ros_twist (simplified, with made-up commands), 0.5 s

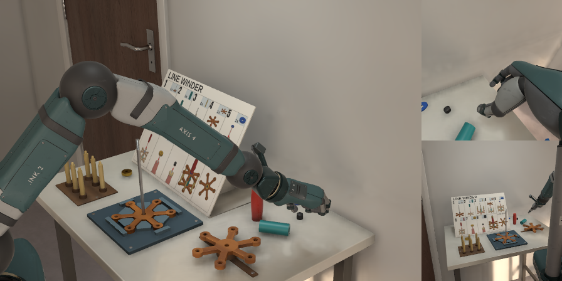R 741 75 853, 36 49 -80, 82 -57 2, 32, tips 16 15 124, 16 79 125, 6 44 74. Camera 184 -971 1538, 28 87 -40, 95 -31 -3

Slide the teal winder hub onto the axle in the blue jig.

twist: {linear: {x: -0.016, y: 0.028, z: -0.011}, angular: {x: -0.49, y: 0.01, z: 0.44}}
gripper: {position: 0.021}
thumb: {thumb_x: -0.001, thumb_y: 0.003, thumb_z: 0.000}
index: {index_x: -0.001, index_y: -0.006, index_z: 0.000}
middle: {middle_x: 0.000, middle_y: -0.001, middle_z: 0.000}
